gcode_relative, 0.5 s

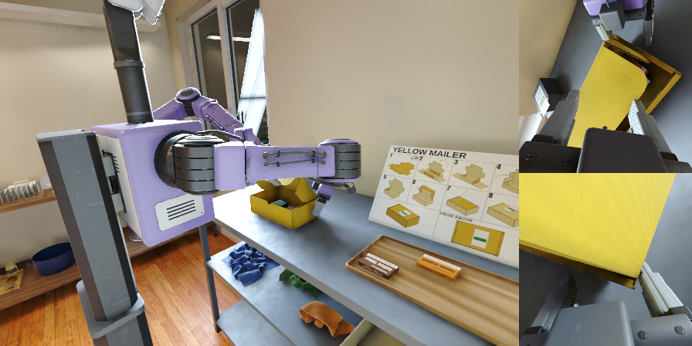R 604 -121 56, 2 43 -90, 84 49 25, 80. L 488 -36 202, 69 -1 -72, -70 -28 -66, 66. Base. Camera -155 -670 469, 63 73 -27, 74 -67 -8

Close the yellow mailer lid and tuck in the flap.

T1 G91 G1 X0.0 Y0.0 Z0.0 A0.0 B0.0 C0.0 S80.2
T2 G91 G1 X24.8 Y-2.1 Z-31.8 A0.5 B25.8 C-0.4 S66.4
